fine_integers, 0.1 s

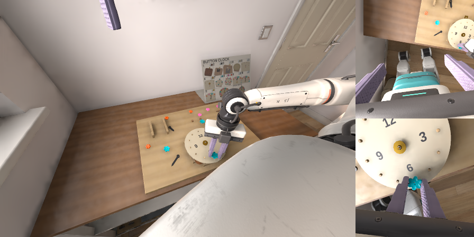R 246 -331 80, -7 8 -99, -75 -66 0, 27. L 340 -30 531, 0 0 -100, 0 -100 0, 128. Base. Camera 136 -49 543, 57 -43 -70, -60 -80 0
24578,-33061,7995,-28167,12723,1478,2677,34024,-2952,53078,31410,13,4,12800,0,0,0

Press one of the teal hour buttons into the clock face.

24657,-33121,7495,-28167,12724,1464,1785,34025,-2953,53078,31410,14,4,12800,-22,0,0
